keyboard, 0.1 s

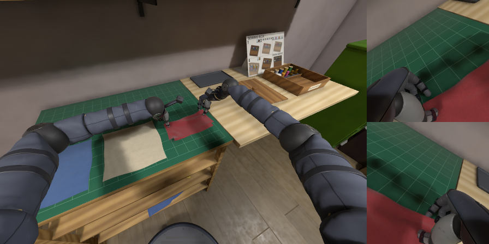R 105 485 568, -18 97 -14, -50 3 87, 12, tips 15 27 124, 15 66 125, 6 43 74, -10 40 66, -22 39 59. L -85 486 480, 21 98 3, 33 -4 -94, 13, tips 15 -27 124, 15 -67 125, 6 -43 73, -10 -40 66, -21 -39 59. Base. Head 0 45. Camera 1305, 0 71 71, 100 0 0

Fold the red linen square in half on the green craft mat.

R> r1 L> x1
